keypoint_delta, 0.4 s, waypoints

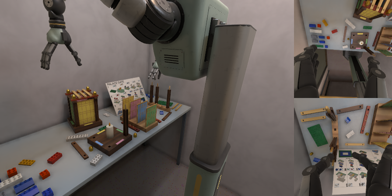R 102 298 1358, -3 100 -5, -57 -6 -82, 47, tips 0 -33 145, 23 102 129, 0 31 147, -23 100 131. L -375 106 695, -1 100 1, 63 0 77, 126, tips 0 76 145, 23 -74 147, 0 -74 147, -23 -74 147. Base. Camera 604, 1 34 94, 100 -4 0

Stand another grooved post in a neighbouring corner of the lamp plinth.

R515536536509499501492500502t500500500i500499501m500500500r500503497 L500500500500501500500501500 B500500500
